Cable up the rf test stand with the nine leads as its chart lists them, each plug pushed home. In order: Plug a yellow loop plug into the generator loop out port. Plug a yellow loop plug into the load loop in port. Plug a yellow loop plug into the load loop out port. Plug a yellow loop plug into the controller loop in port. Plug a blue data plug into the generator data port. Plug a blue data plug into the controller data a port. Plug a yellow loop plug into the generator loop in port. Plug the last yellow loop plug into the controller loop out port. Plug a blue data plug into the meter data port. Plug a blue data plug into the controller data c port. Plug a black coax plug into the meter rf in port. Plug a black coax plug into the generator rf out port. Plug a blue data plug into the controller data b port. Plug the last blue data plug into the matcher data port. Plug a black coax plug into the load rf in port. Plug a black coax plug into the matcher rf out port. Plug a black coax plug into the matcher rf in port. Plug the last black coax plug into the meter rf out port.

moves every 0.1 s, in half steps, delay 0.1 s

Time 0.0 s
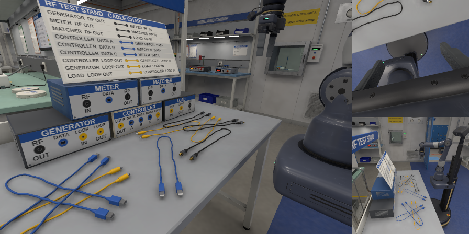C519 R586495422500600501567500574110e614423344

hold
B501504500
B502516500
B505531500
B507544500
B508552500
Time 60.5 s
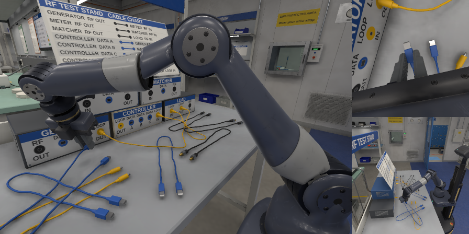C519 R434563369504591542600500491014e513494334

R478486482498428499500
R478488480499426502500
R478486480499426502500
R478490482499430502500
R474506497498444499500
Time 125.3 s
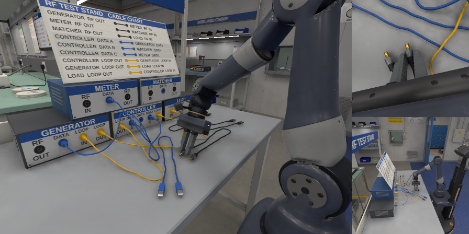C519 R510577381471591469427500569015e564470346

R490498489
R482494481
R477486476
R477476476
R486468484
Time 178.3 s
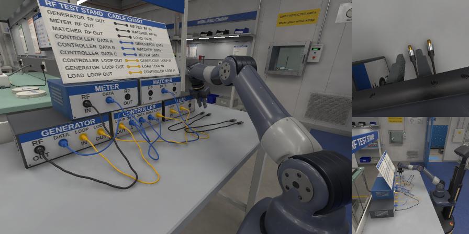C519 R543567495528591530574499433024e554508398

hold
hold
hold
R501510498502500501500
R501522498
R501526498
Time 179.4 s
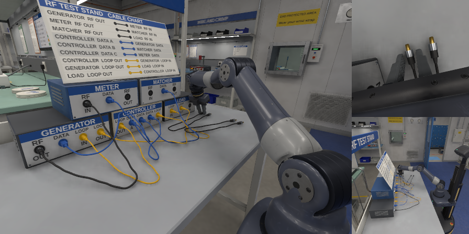C519 R543576495528591531574500433024e554509398

hold
hold
hold
R503498497
R506484493
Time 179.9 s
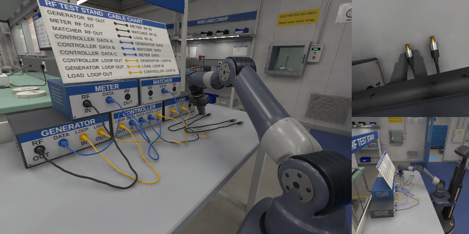C519 R543576495528591532574501433014e554508398

R511466490
R515442483500494500500
R516430479500484500500
R506446483500462500500
R494476490498440499500
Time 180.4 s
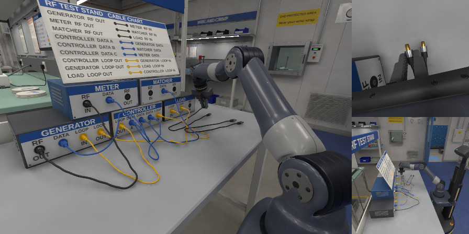C519 R546564492525590535580501440014e557501393

R486490492500428500500
R484490492499426502500
R486490492499426502500
R486492492500426500500
R484490492500426500500
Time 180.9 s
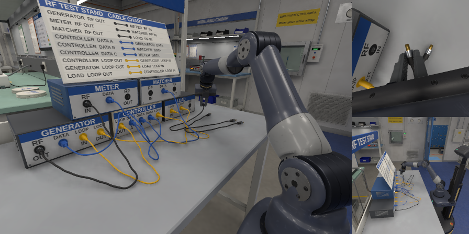C519 R542561490499591542600500502014e563491386

R484492492498424499500
R486492492500424500500
R484494492499430502500
R477508502500444500500
R471524515500460500500
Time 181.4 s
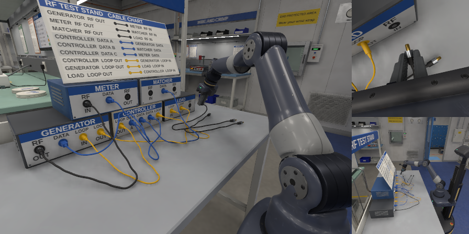C519 R538560488473591532577500564014e568491387

R470528521500478500500
R474520520
R484510512
hold
hold
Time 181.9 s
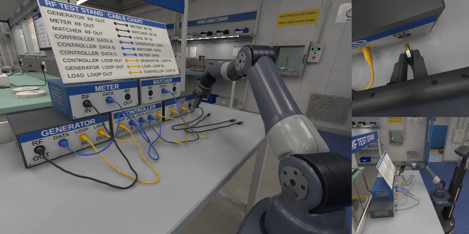C519 R531566493469591528567500574014e566500394

hold
hold
R493496504
R485496511498500499500
R484498512
R486498513
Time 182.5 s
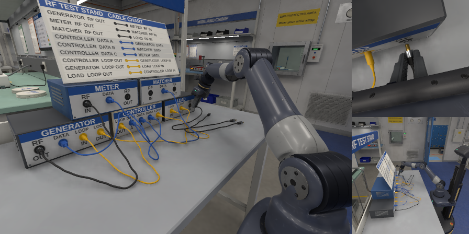C519 R529565495470591528568500574014e564503397

R484496512
R481498516
R478498519
R478498521
R483498516
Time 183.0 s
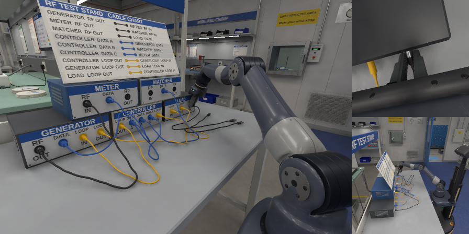C519 R526565498471592526568501574015e562509401

R486496513
R494496507
R502496499
R503496497
hold
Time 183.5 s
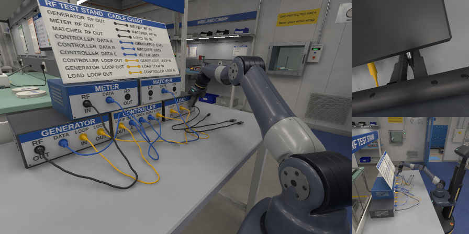C519 R526565498470591527568500574014e562508400

hold
R501496498500500500510
hold
hold
hold
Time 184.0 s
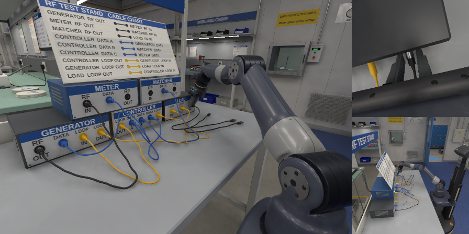C519 R526565498470591527568500574024e562507400

R502496499
R508482494
R517468484502502501500
R535454468502508501500
R548452459500518500500
R547470469500540500500
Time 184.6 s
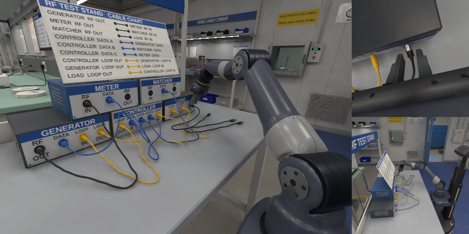C519 R530559495470591529570500572024e565500395

R539494483500560500500
R533506492500570500500
R534508495501572498500
R535506493501572498500
R533506492501572498500
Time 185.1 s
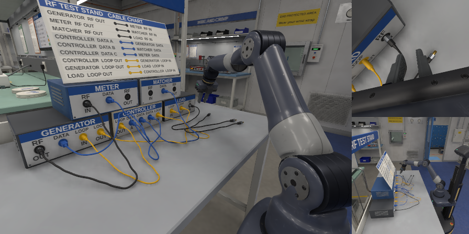C519 R542557490492591541598500520024e565490385

R533506492502572499500
R533510492502572501500
R533516494500566500500
R529526493501558498500
R516536496501536498500
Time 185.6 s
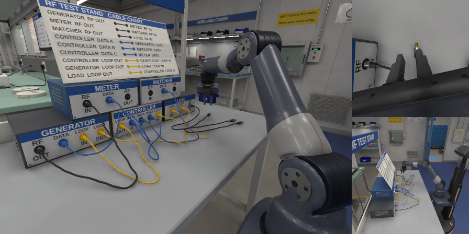C519 R550560489516591539592500462024e562491386

R505538495
R501524498
hold
hold
hold
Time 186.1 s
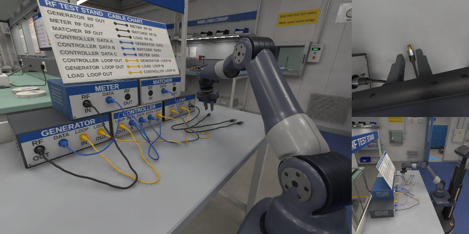C519 R552567488523591536585499447024e561494389

R501510498501500502500
R501522498501502502500
R501528498
R500530500500502500500
R501526498
R501520498
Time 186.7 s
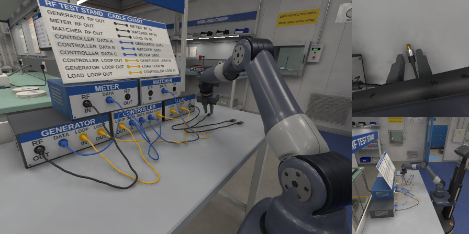C519 R552573488522591536584500446024e561496390

R501510498
R501502498500500500482
hold
hold
hold
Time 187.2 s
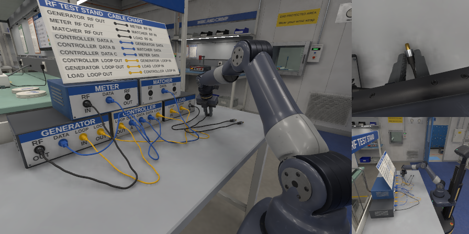C519 R551576488522591536584500446015e560496390

R502496499
R502480499
R499458498500498500500
R488432491500486500500
R474416481500472500500
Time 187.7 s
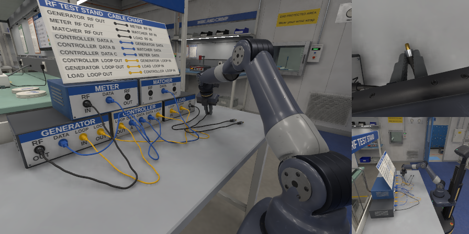C519 R551572488522591536585500447014e561495389

R455422468500452500500
R441438458500436500500
R432444453499430502500
R430446451499426502500
R430446451499426502500
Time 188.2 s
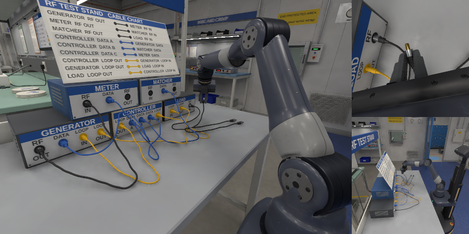C519 R539553479504591542600500491014e562484376

R430446451499426502500
R430446451500426500500
R430448453500426500500
R434460466499438502500
R438472486499452502500
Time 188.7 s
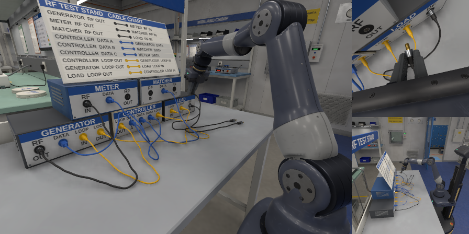C519 R519539466476590535582500557014e563478367

R451490506498474499500
R466502520
R483504516500498500500
hold
hold
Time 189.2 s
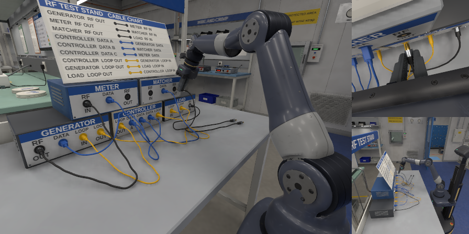C519 R508536467469591528567500574014e559482373

hold
R495500505
R486502513499502498500
R486502515
R486498513
